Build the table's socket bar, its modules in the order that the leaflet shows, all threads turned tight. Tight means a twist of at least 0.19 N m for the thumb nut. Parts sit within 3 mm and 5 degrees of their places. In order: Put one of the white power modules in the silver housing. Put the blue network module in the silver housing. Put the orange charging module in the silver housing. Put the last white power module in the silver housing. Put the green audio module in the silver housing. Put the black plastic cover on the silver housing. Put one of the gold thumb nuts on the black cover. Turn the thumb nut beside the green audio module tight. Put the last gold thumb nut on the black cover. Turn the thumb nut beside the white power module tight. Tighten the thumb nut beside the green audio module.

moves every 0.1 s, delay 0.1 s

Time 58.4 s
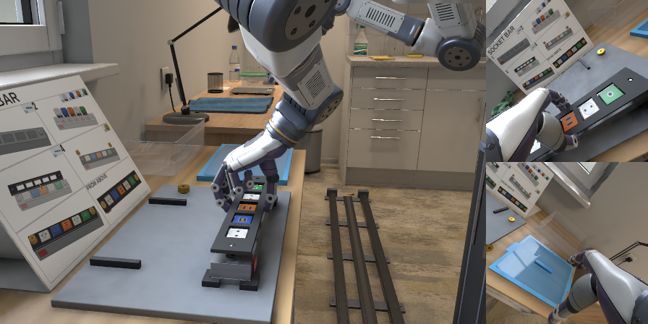C517 R533531560500600500401500514096t515488623i521606624m504606625r487607622l472604602e631508536 L501572439500600501599500484052t515487624i524419625m507419625r490457556l478458551e506488362

L500507500
L499507500
L500506500
hold
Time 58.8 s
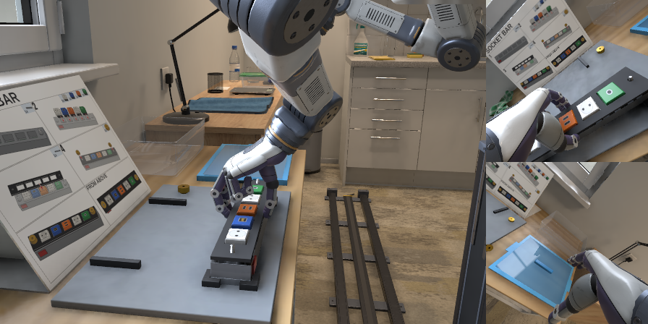C517 R533531560500600500401500514096t515488623i521606624m504606625r487607622l472604602e631508536 L501575439500600501599500484052t515487624i524419625m507419625r490457556l478458551e506489363

hold
L500501500t500483498i500509499m499509499
Lt500494500i500503500m500503500
Lt500501500i500499500m500499500
Lt500503500i500497500m500497500
Lt500504500i500495500m500495500
L500501500t500510500i500490500m500491500r500500503l500501501
